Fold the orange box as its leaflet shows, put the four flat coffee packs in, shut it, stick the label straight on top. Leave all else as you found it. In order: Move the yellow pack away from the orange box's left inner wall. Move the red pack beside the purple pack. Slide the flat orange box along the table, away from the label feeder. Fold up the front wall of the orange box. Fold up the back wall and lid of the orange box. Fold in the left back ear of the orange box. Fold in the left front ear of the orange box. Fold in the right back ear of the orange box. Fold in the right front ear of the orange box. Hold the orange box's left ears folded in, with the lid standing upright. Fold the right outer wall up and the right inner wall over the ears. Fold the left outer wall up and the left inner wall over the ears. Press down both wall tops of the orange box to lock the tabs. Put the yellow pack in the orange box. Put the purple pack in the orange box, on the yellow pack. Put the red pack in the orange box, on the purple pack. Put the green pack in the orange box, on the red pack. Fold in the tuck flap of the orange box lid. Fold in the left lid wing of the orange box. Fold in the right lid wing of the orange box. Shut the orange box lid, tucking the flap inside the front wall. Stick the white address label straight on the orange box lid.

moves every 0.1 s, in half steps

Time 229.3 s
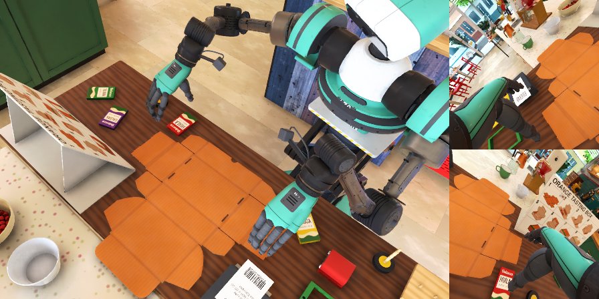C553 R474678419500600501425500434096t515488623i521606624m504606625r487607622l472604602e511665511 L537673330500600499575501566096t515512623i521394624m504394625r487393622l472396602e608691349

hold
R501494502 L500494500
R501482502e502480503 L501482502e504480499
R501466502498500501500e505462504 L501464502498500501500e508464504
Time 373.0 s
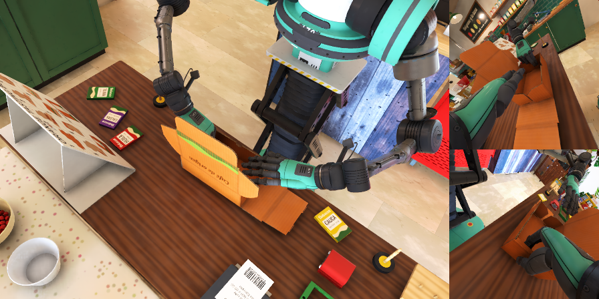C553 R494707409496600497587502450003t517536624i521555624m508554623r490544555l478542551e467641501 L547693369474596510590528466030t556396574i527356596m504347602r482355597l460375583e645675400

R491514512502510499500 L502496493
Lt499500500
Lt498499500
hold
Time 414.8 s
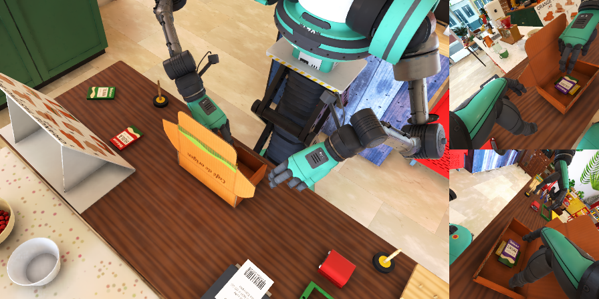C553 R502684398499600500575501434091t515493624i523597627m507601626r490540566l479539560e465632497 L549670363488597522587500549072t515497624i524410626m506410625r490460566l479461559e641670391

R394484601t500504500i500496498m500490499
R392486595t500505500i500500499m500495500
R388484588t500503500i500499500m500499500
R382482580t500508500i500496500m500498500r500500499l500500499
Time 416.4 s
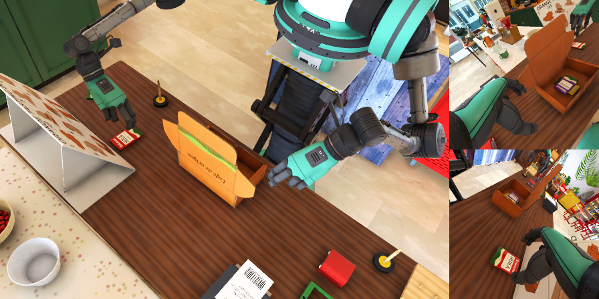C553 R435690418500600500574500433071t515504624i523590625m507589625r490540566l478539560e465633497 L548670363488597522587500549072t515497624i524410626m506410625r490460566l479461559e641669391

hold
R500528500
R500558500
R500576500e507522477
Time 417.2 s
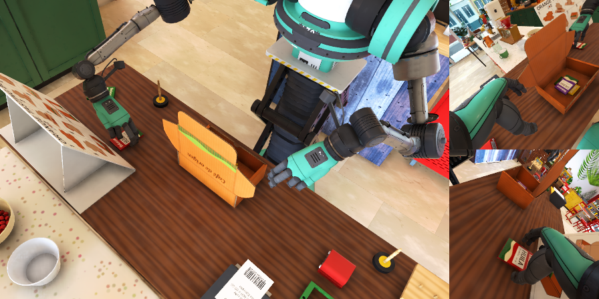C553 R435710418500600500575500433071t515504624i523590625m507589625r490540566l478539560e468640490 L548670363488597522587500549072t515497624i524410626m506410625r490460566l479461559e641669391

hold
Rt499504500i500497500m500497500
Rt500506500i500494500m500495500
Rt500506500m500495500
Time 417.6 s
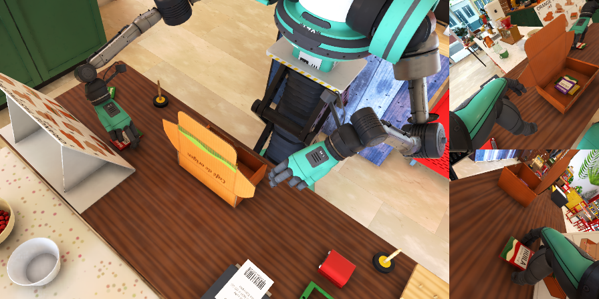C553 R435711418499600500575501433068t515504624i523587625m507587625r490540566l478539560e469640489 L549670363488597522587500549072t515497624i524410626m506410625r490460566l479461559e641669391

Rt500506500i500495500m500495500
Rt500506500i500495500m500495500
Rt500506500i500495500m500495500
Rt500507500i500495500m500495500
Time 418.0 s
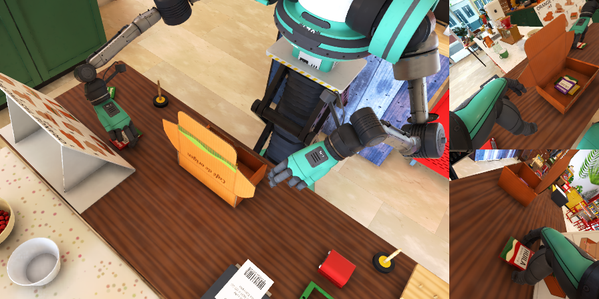C553 R434711418499600500575501433060t515505624i523581625m507581625r490540566l478539560e469640489 L549670363488597522587500549072t515497624i524410626m506410625r490460566l479461559e641669391

Ri500495500m500495500
Ri500495500m500495500
Rt500507500i500495500m500495500
Ri500495500m500495500
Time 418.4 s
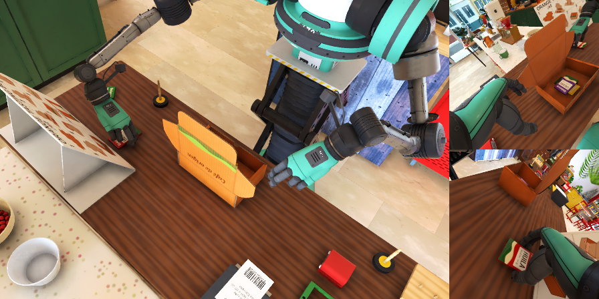C553 R434711418499600500575501433055t515506624i523576625m507575625r490540566l478539560e469640489 L548670363488597522587500549072t515497624i524410626m506410625r490460566l479461559e641669391

Rt500503500i500495500m500495500
Ri500495500m500501500
Rt500509500i500499499m500499499r500500499l501500499
Rt500516500i500497499m500497499r500500497l501500497
Rt500521499i499494499m499493498
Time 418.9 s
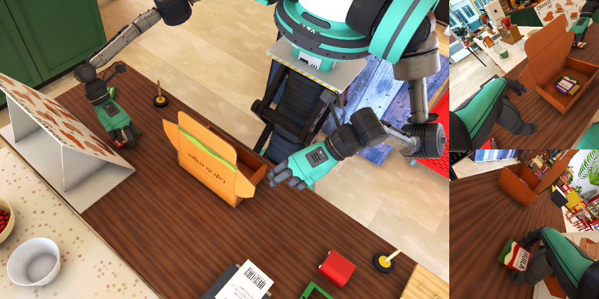C553 R434711418499600500575501433053t515506624i524573625m507573625r490540566l479539560e469640489 L549670363488597522587500549072t515497624i524410626m506410625r490460566l479461559e641669391

Rt501519499r500500497l501500497
Rt501519499m500493498r500500497l501500497
Ri500493499r500500497
Rr500500497l500500498
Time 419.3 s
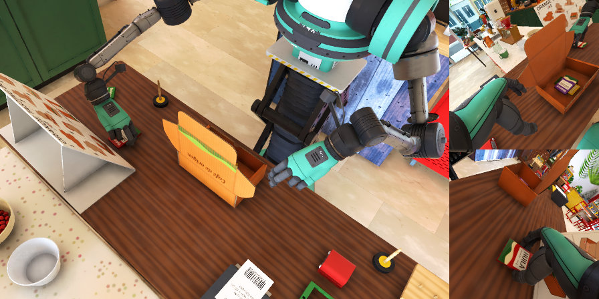C553 R434711418499600500575501433050t515507624i523573625m507572625r490540561l479539555e469640489 L548670363488597522587500549072t515497624i524410626m506410625r490460566l479461559e641669391

Rr500500497l500500498
hold
R502478499i499494499r500501498l500501498
R502426499
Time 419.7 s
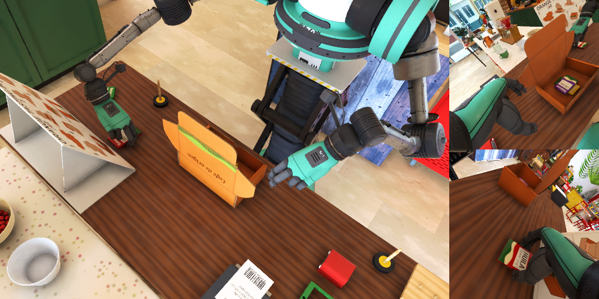C553 R434710418499600501575501433050t515508624i524573625m507573625r491540558l479539553e469640489 L548670363488597522587500549072t515497624i524410626m506410625r490460566l479461559e641669391

R502378499
R502362503r499501499l500501499e478444540
R520372513
R549396525
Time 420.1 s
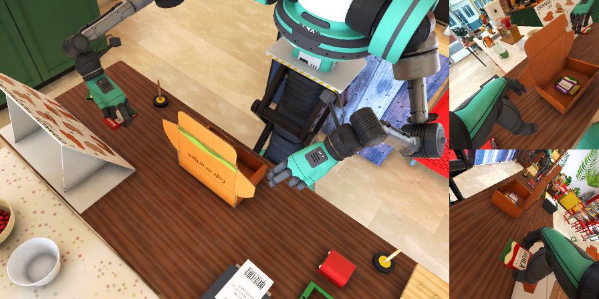C553 R436686418499600500574500433050t515508624i524573625m507573625r490541557l479541552e464630499 L548670363488597522587500549072t515497624i524410626m506410625r490460566l479461559e641669391

R582432541502498499500i499492499r500501499l500501499
R604468551
R620494544502498499500
R627506521m499492498r500502499e507490562
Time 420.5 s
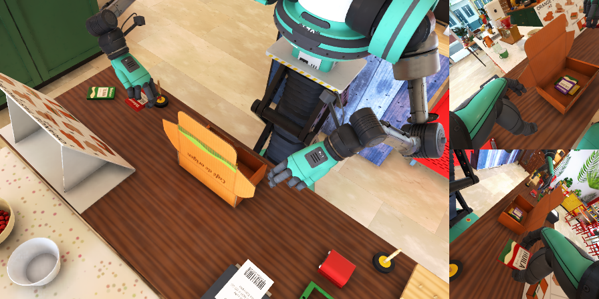C553 R455677427499600500575501434050t515508624i523573626m507573625r490542556l478542551e464627518 L548670363488597522587500549072t515497624i524410626m506410625r490460566l479461559e641669391

R627512486
R620516453
R615518430
R606518419
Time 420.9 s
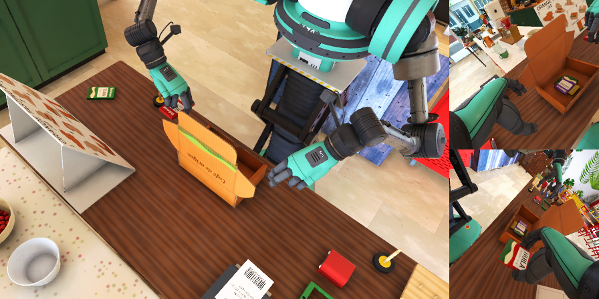C553 R479680420499600500575501434050t515508624i523573626m506573625r490543556l478542551e464628517 L548670363488597522587500549072t515497624i524410626m506410625r490460566l479461559e641669391

R603518414e499520413
R598516410e504518406
R595516407499500498500e511516399
R592524407e519520397
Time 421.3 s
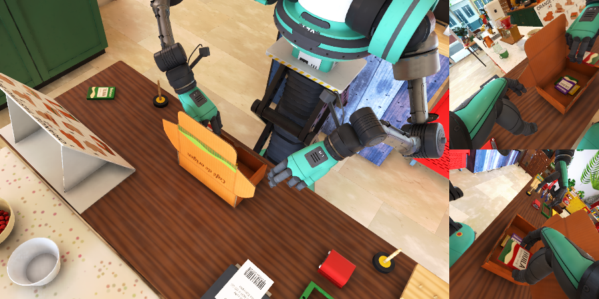C553 R499684402499600500575501434050t515508624i523573626m506573625r490543556l478542551e465632498 L548670363488597522587500549072t515497624i524410626m506410625r490460566l479461559e641669391

R573552424e524528416
R545590453e525540448
R517604482e520544477
R502584496
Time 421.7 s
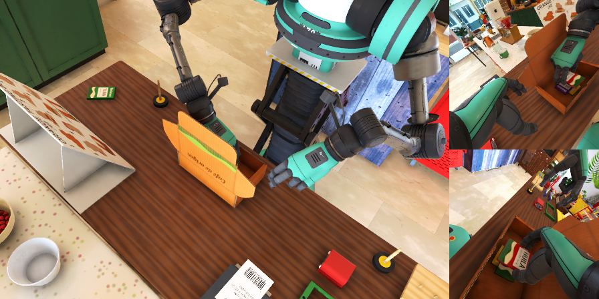C553 R510699391499600501575501434050t515508624i523573626m506573625r490543556l478542551e470639485 L548670363488597522587500549072t515497624i524410626m506410625r490460566l479461559e641669391

R497550500
R498522501
R500506500500500500500
hold
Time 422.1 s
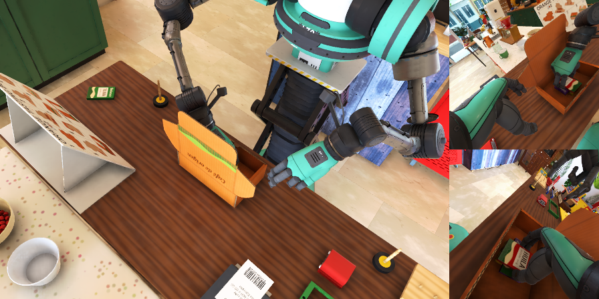C553 R509705391499600500575500434050t515508624i523573626m506573625r490543556l478542551e471642485 L548670363488597522587500549072t515497624i524410626m506410625r490460566l479461559e641669391

hold
Rt500513499i500494499m500494499
Rt500504500i500498500m500498500
Rt500499500i500501500m500501500
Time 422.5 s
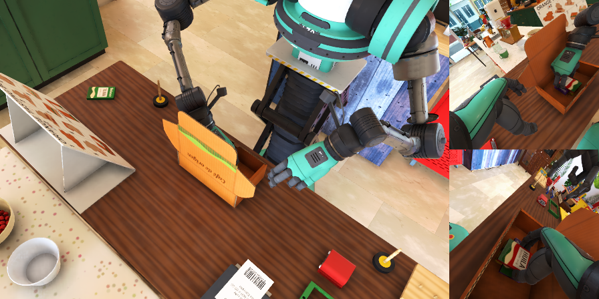C553 R509705391500600500575500434050t515508624i524573626m506573625r490543556l478542551e471642485 L548670363488597522587500549072t515497624i524410626m506410625r490460566l479461559e641670391

Rt500499500i500501500
Rt500499500i500502500m500502500
Rt500498500i500502500m500502500
Rt500495500i500507500m500507500r500499501l500499501
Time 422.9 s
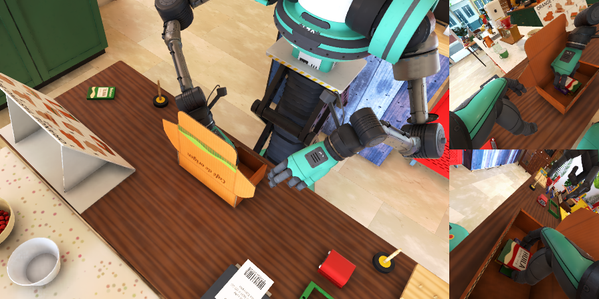C553 R509705391500600500575500434055t515506624i524576626m506576625r490543556l478542551e471642485 L548670363488597522587500549072t515497624i524410626m506410625r490460566l479461559e641670391

Rt500492500i500515500m500514500r500499502
Rt500495500i500513499r500498506l501498505
Rt500499500r500499504l501499504
R500492500t500504500r500497504l501499506
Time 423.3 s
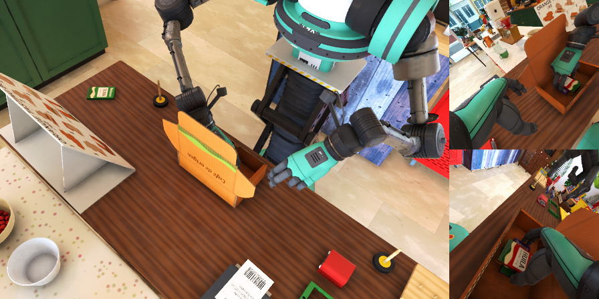C553 R509705391500600500575500434074t515499624i524589626m506588626r490541560l478540554e471642485 L548670363488597522587500549072t515497624i524410626m506410625r490460566l479461559e641670391

R501460502r500499505
R501424502l500499504
R501402502r500501503l500500502
R493406508l500500501e485458507
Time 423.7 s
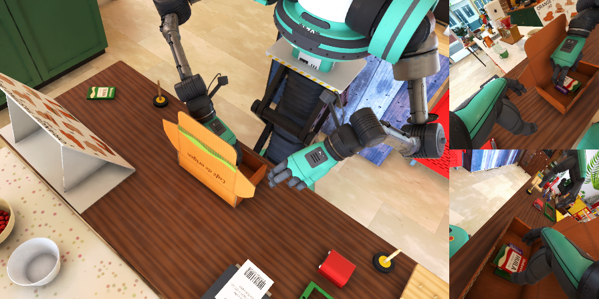C553 R509695391499600500575500434072t515503624i524590625m506589625r490540565l479539559e469638486 L548670363488597522587500549072t515497624i524410626m506410625r490460566l479461559e641670391

R462434539500502500500e478464544
R426464574500506500500e476474587
R405482596500508500500e479482611
R401486601500510500500e488480613
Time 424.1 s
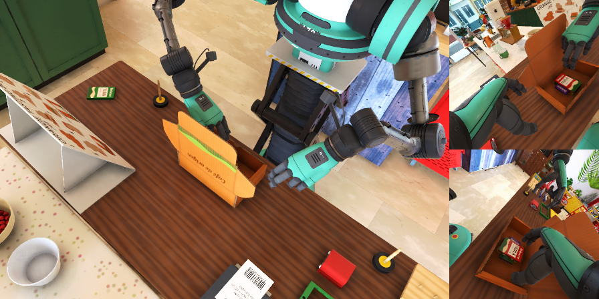C553 R498683403499600499573500432072t515503624i524590625m506590625r490540566l479539560e464632500 L548670363488597522587500549072t515497624i524410626m506410625r490460566l479461559e641669391

R397490596503512500500e495478609
R395490590503516500500e503476603
R391492581502522499500e509476591
R386494578500526500500
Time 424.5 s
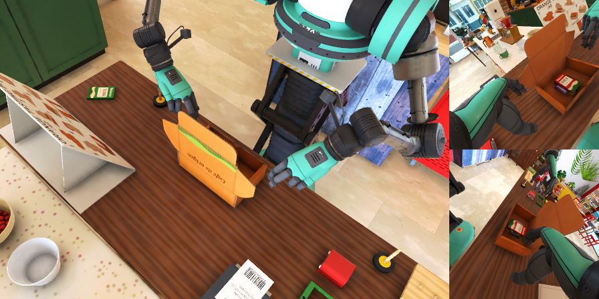C553 R480681419499600499566500425072t515503624i524590625m506590625r490540566l479539560e465627521 L548670363488597522587500549072t515497624i524410626m506410625r490460566l479461559e641669391

R382494576501530502500
R382494576501530502500
R383494574502530499500
R383494574502530499500
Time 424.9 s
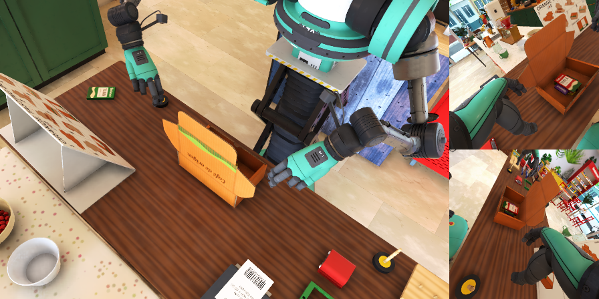C553 R453680436500600500547500412072t515503624i524590625m506590625r490540566l479539560e468623534 L548670363488597522587500549072t515497624i524410626m506410625r490460566l479461559e641669391

R385494573500528500500
R385494573501528502500
R383494574501530502500
R383494574501530502500
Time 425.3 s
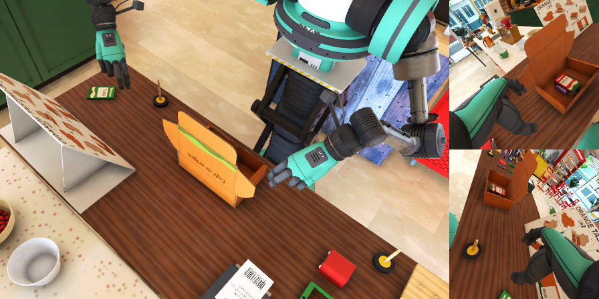C553 R433678449500600500531500405072t515503624i524590625m506590625r490540566l479539560e470621539 L548670363488597522587500549072t515497624i524410626m506410625r490460566l479461559e641669391

R385496573500530500500
R389506569500528500500
R415546553500522500500
R447582533501514502500e489516476
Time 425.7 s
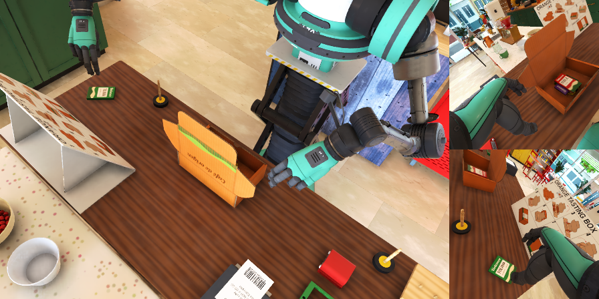C553 R408681465501600500510499400072t515503624i524590625m506590625r490540566l479539560e469622537 L548670363488597522587500549072t515497624i524410626m506410625r490460566l479461559e641669391

R477570513
R492528503
hold
hold
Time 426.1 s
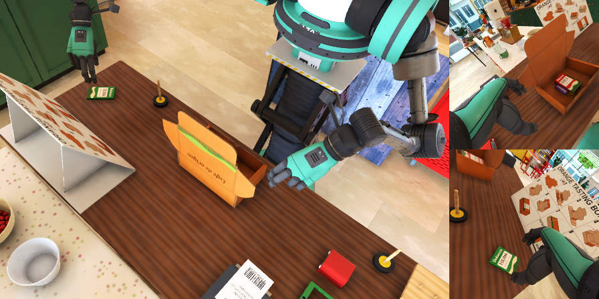C553 R405690467500600500507500400072t515503624i524590625m506590625r490540566l479539560e469624535 L548670363488597522587500549072t515497624i524410626m506410625r490460566l479461559e641669391

hold
hold
R499528498
R502558499
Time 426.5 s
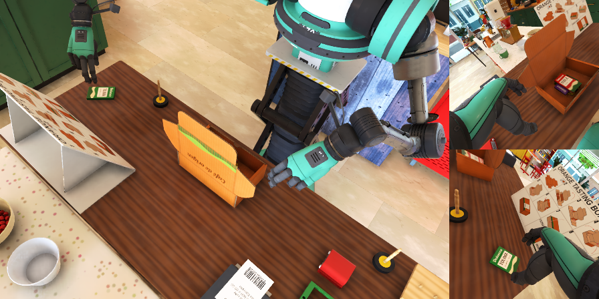C553 R405691467499600500507500400072t515503624i524590625m506590625r490540566l479539560e468624535 L548670363488597522587500549072t515497624i524410626m506410625r490460566l479461559e641669391

R503576498
R503574498
R502572499
R501568502
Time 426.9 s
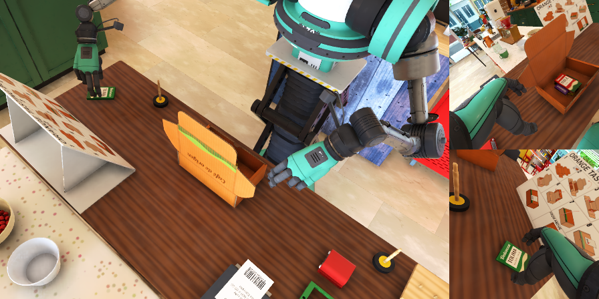C553 R406706467500600500508500400072t515503624i524590625m506590625r490540566l479539560e468630531 L548670363488597522587500549072t515497624i524410626m506410625r490460566l479461559e641669391

R500544500
hold
R500500500
Rt500504500i500496500m500497500
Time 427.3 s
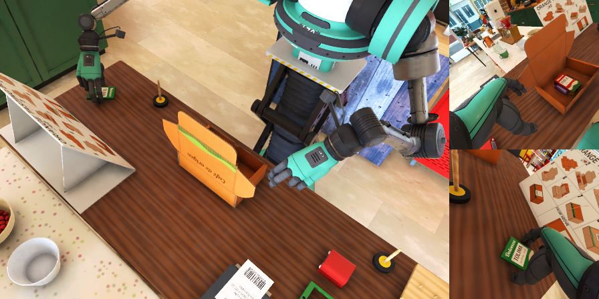C553 R406712467500600500508501400072t515502624i524590625m506590625r490540566l479539560e468632529 L548670363488597522587500549072t515497624i524410626m506410625r490460566l479461559e641669391

Rt500506500i500494500m500495500
Ri500494500m500495500
Rt500506500i500494500m500495500
Rt500506500i500494500m500495500
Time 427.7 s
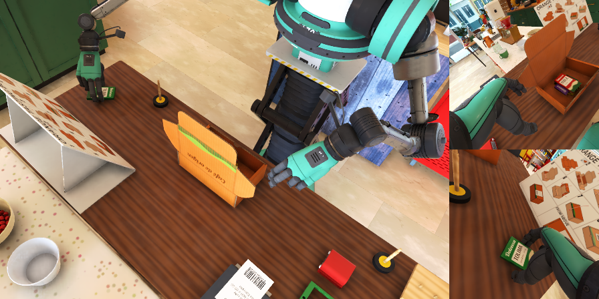C553 R406712467500600501508501400062t515506624i524584625m506584626r490540566l479539560e468632529 L548670363488597522587500549072t515497624i524410626m506410625r490460566l479461559e641669391

Rt500506500i500494500m500495500
Rt500506500i500495500m500495500
Rt500505500i500495500m500495499
Rt500501500i500500501m500495499
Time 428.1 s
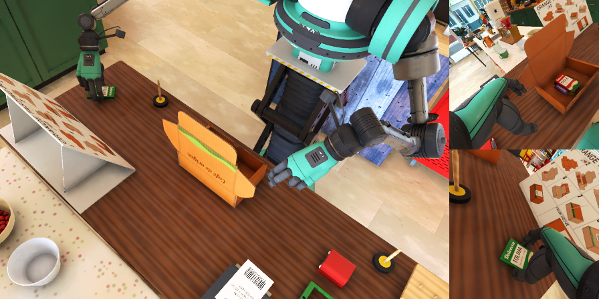C553 R406712467500600501508501400052t515510624i524577625m506578625r490540566l479539560e468632529 L548670363488597522587500549072t515497624i524410626m506410625r490460566l479461559e641669391

Rt500502500m500499500
Rt500507500i500498500m500498500l500500499
Rt500514499i499494499m500495499r500500497l500500497
Rt501517499i499493499m500493499l501500497
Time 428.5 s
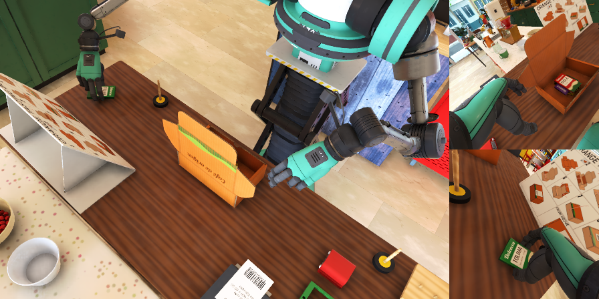C553 R406712467500600501508501400051t515511624i524577626m506578625r490540565l478539559e468632529 L548670363488597522587500549072t515497624i524410626m506410625r490460566l479461559e641669391

Rr500500497
Rt501516498i500492499m500492498r500500497l501501498
Rl500500498
Rr500500497l500500498
Rr500500497l500500498
R500472500
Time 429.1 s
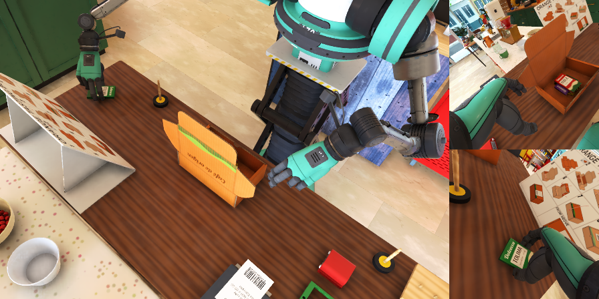C553 R406712467500600501508501400050t515512624i524577626m506577625r491540559l479540554e468632529 L548670363488597522587500549072t515497624i524410626m506410625r490460566l479461559e641669391

R500418500498498501500r499501497l500501498
R500370500
R503354500
R525374486500494497500r500501499l500501499
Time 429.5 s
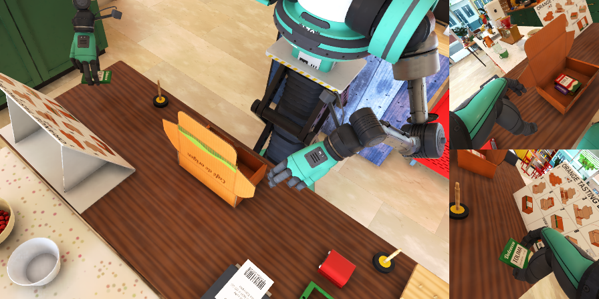C553 R406695467499600500508500400050t515512624i524577626m506577625r490541557l478541552e469625536 L548670363488597522587500549072t515497624i524410626m506410625r490460566l479461559e641669391

R559406465502486499500
R589446442502478499500
R608480430500472500500r500502499
R617500426499470498500
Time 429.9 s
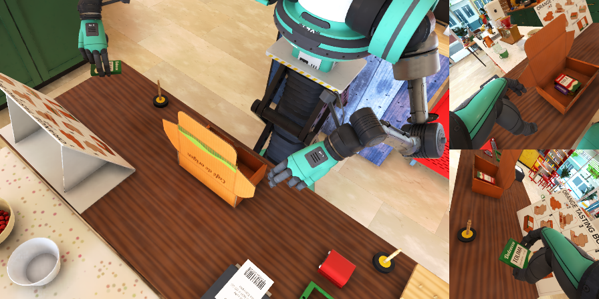C553 R421678457499600500521501402050t515512624i524577626m506577625r490542556l478542551e470621540 L548670363488597522587500549072t515497624i524410626m506410625r490460566l479461559e641669391

R621508425499470498500
R620506423500470497500e491504482
R620506423502468499500e486508468
R619504422500470500500e485510464
